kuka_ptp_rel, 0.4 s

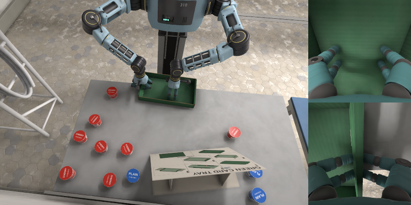R joints 92 45 -122 113 -101 60 -15, 393 -165 854, 0 3 -100, -6 -100 -3, 11, tips 19 -16 107, 19 10 106, -19 10 106, -19 -15 106. L joints 90 19 -116 100 -95 64 79, 403 30 866, 0 0 -100, 100 -5 0, 84, tips 19 50 131, 19 -50 131, -19 -50 131, -19 50 131. Torso joints 746. Base. Camera 1021 -24 1799, -49 -5 -87, -11 99 1

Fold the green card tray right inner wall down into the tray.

R: PTP_REL {A1 -0.77, A2 6.54, A3 0.82, A4 1.99, A5 1.06, A6 -6.26, A7 -5.44}
R: GRIP(0.0)
R: SET_thumb({thumb_x 0.0, thumb_y 0.0, thumb_z 1.4})
R: SET_index({index_x 0.0, index_y -0.1, index_z -1.4})
R: SET_middle({middle_x 0.0, middle_y -1.2, middle_z -1.5})
R: SET_ring({ring_x 0.0, ring_y -1.8, ring_z 2.0})
L: PTP_REL {A1 0.04, A2 0.00, A3 0.00, A4 0.10, A5 -0.03, A6 0.02, A7 0.10}
L: GRIP(68.2)
L: SET_thumb({thumb_x -0.4, thumb_y -1.1, thumb_z -0.4})
